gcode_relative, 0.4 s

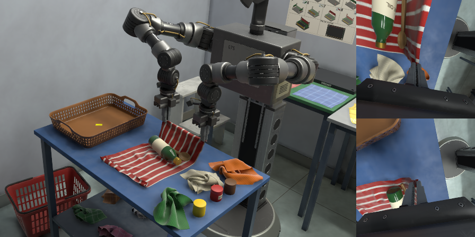R 414 -176 97, 0 0 -100, -99 12 0, 7. L 429 60 110, 0 0 -100, -99 12 0, 2. Base. Camera 1591 918 947, -67 -58 -47, -68 73 7

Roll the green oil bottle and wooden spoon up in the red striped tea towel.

T1 G91 G1 X30.3 Y-3.0 Z13.1 A0.1 B1.4 C0.0 S7.0
T2 G91 G1 X35.3 Y-3.4 Z15.7 A0.3 B1.4 C-0.3 S3.5
